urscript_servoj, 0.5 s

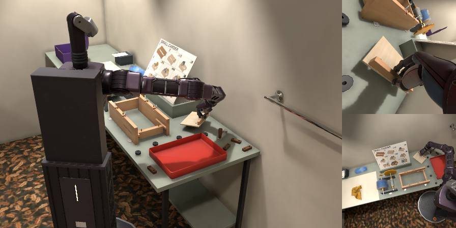R joints 48 82 -74 61 -38 54 69, 412 -521 70, 22 -13 -97, 50 86 0, 6, tips 11 27 104, 24 44 105, 2 48 105, -8 34 48, -18 34 44. Torso joints 684. Base. Camera -1264 -488 963, 88 7 -47, 9 -100 1
servoj([0.8381, 1.4337, -1.2922, 1.0712, -0.6581, 0.9508, 1.1962])
rq_move(236)
set_thumb([0.011, 0.027, 0.104])
set_index([0.024, 0.044, 0.105])
set_middle([0.002, 0.048, 0.105])
set_ring([-0.008, 0.034, 0.048])
set_little([-0.018, 0.034, 0.044])
set_torso([0.684])
set_base([0.000, 0.000, 0.0000])

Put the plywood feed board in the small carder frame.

servoj([0.8460, 1.4411, -1.2889, 1.0810, -0.6653, 0.9566, 1.2083])
rq_move(255)
set_thumb([0.018, 0.055, 0.092])
set_index([0.017, 0.030, 0.098])
set_middle([0.004, 0.035, 0.099])
set_ring([-0.009, 0.036, 0.047])
set_little([-0.018, 0.035, 0.043])
set_base([0.000, 0.000, -0.0001])
